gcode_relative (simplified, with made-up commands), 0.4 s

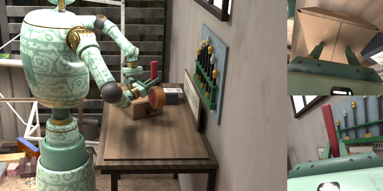R 407 -330 1057, 91 -7 40, -11 -99 6, 22. L 423 -92 930, -3 -21 -98, 99 -13 0, 69. Base. Camera -629 -1765 1693, 51 77 -38, 84 -55 2

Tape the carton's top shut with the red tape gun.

T1 G91 G1 X1.7 Y16.9 Z-1.7 A0.0 B0.0 C0.0 S0.0
T2 G91 G1 X-0.1 Y0.0 Z-3.2 A0.0 B0.0 C0.0 S69.8
